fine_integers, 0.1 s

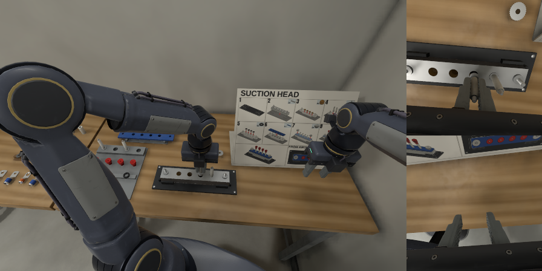R 438 -183 141, 0 0 -100, 29 -96 0, 40. L 366 159 77, 0 0 -100, 28 -96 0, 11. Base. Camera 46 28 632, 63 24 -74, 36 -93 0
43835,-18333,14077,-31055,-4674,-74,3976,36593,15934,7736,31081,4513,23,1094,0,0,0

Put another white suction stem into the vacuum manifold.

43853,-18320,14072,-31060,-4675,-75,3976,36550,15995,7179,31074,4508,22,0,0,0,0
